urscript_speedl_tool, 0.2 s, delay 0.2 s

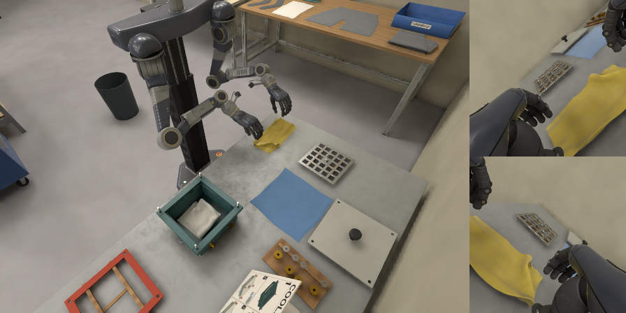R 52 842 856, 28 95 -16, 82 -32 -47, 47, tips 15 16 125, 21 78 125, 4 78 126, -13 78 121, -28 80 109. L 193 843 1008, 18 94 -27, -53 33 78, 47, tips 15 -16 124, 21 -77 126, 4 -77 126, -13 -78 122, -27 -81 109. Base. Camera 916, -4 76 65, 100 5 0

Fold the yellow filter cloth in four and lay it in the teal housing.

speedl(in_tool([-0.003, 0.003, -0.016, 0.10, 0.00, 0.00]), a=5) # right
rq_move(130) # right
set_thumb([0.000, 0.000, 0.000]) # right
set_index([0.000, 0.000, 0.000]) # right
set_middle([0.000, 0.000, 0.000]) # right
set_ring([0.000, 0.000, 0.000]) # right
set_little([0.000, 0.000, 0.000]) # right
speedl(in_tool([-0.005, -0.005, -0.019, -0.10, 0.03, -0.01]), a=5) # left
rq_move(132) # left
set_thumb([0.000, 0.000, 0.000]) # left
set_index([0.000, 0.000, 0.000]) # left
set_middle([0.000, 0.000, 0.000]) # left
set_ring([0.000, 0.000, 0.000]) # left
set_little([0.000, 0.000, 0.000]) # left
set_base([0.000, 0.000, 0.00])
